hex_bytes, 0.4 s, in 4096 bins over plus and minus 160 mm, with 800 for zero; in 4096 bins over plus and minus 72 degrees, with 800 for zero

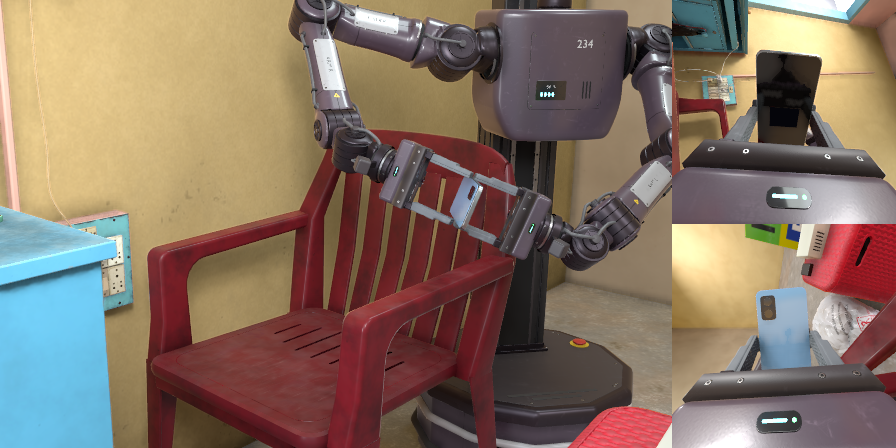R 203 281 1328, 83 30 -47, -36 93 -4, 74. L 229 291 1329, -93 -37 5, 37 -93 4, 75. Camera 1056, 0 24 97, 100 0 0

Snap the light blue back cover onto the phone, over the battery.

7E78018747F98058016707FC7FD87E800800800686
